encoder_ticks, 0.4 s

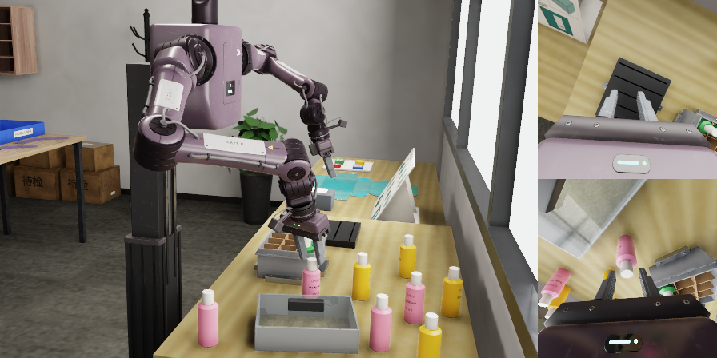R joints 15 59 -36 108 -64 -21 48, 407 -224 127, 16 31 -94, -89 45 0, 42. L joints 96 93 -121 130 -57 -31 -42, 368 363 208, 32 10 -94, 33 -95 1, 35. Torso joints 930. Base. Camera 621 -1544 624, -23 95 -23, 97 24 2
2218,2724,1636,3278,1321,1806,2593,42,3143,3101,674,3524,1403,1696,1570,35,930,0,0,2048

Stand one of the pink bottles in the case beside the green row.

2210,2713,1626,3256,1342,1801,2568,20,3143,3102,674,3524,1404,1696,1570,35,930,0,0,2048
